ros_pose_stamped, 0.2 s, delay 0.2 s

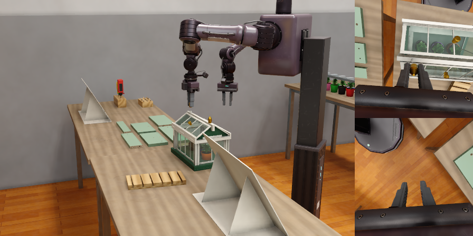R 416 -201 212, 0 0 -100, 97 24 0, 26. L 482 111 263, 0 0 -100, -80 60 0, 16. Base. Camera -529 1904 732, 50 -83 -26, -86 -52 -1
right_pose: {position: {x: 0.4158, y: -0.2009, z: 0.2117}, orientation: {x: -0.616, y: -0.788, z: 0.001, w: 0.000}}
right_gripper: {position: 0.0260}
left_pose: {position: {x: 0.4816, y: 0.1105, z: 0.2632}, orientation: {x: 0.449, y: -0.893, z: -0.003, w: 0.000}}
left_gripper: {position: 0.0161}
base: {forward: 0.0000, left: 0.0000, turn_left: 0.000}

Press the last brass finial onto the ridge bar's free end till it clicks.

right_pose: {position: {x: 0.4156, y: -0.2002, z: 0.2117}, orientation: {x: -0.616, y: -0.788, z: 0.001, w: 0.000}}
left_pose: {position: {x: 0.4832, y: 0.1037, z: 0.2512}, orientation: {x: 0.450, y: -0.893, z: -0.001, w: 0.000}}
left_gripper: {position: 0.0001}
base: {forward: 0.0000, left: 0.0001, turn_left: 0.000}
